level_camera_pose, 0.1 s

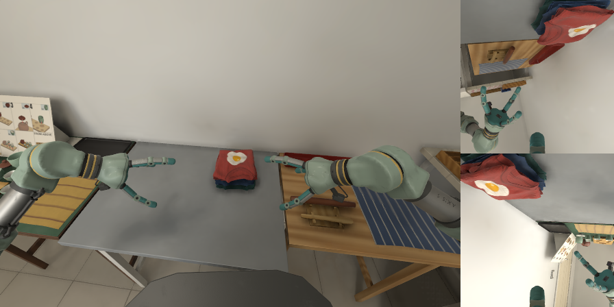R 162 425 365, -59 66 46, -75 -23 -62, 142, tips 0 -82 147, 71 41 147, -71 41 147. L -220 424 373, 73 60 33, -54 19 82, 142, tips 0 82 147, 71 -41 147, -71 -41 147. Base. Camera 644, 0 67 75, 100 0 0
R541606341441566546425477438142t500500500i500500500m500500500 L445606343573560533446519582142t500500500i500500500m500500500 B500500500

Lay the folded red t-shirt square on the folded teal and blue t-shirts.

done
